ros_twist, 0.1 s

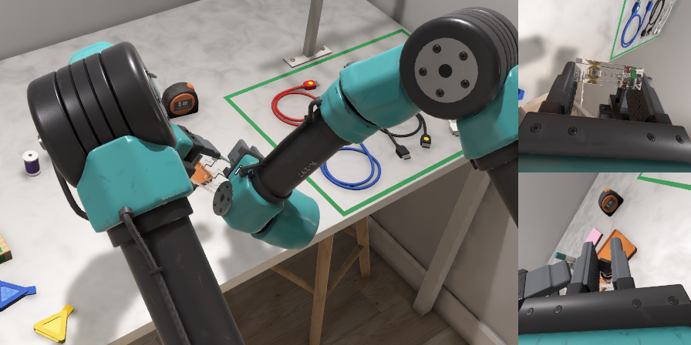R 666 29 155, 97 -4 -24, -18 -78 -59, 17. L 672 110 148, 23 -73 -64, 17 -62 76, 60. Camera -127 389 990, 63 -31 -71, -36 -93 9

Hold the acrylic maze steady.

right_twist: {linear: {x: 0.000, y: -0.002, z: 0.009}, angular: {x: 0.00, y: 0.00, z: 0.00}}
right_gripper: {position: 0.000}
left_twist: {linear: {x: 0.000, y: 0.000, z: 0.000}, angular: {x: 0.00, y: 0.00, z: 0.00}}
left_gripper: {position: 0.050}
